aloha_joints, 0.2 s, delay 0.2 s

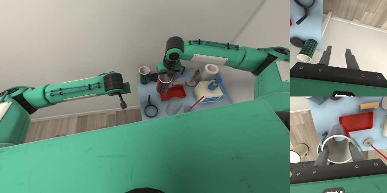R joints 67 50 -78 123 70 -92 71, 479 -201 286, 6 0 -100, 0 -100 0, 54. L joints 60 30 -86 124 42 -95 90, 460 61 235, 34 0 -94, 0 100 0, 38. Torso joints 830. Base. Camera 119 -13 801, 45 -9 -89, -19 -98 0
[1.046, 0.520, -1.506, 2.160, 0.733, -1.662, 1.576, 0.35, 1.163, 0.871, -1.367, 2.143, 1.227, -1.597, 1.238, 0.49, 0.830, 0.000, 0.000, 0.000]

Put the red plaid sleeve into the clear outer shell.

[1.046, 0.520, -1.506, 2.160, 0.733, -1.662, 1.576, 0.35, 1.158, 1.093, -1.364, 2.430, 1.233, -1.588, 1.310, 0.52, 0.830, 0.000, 0.000, 0.000]
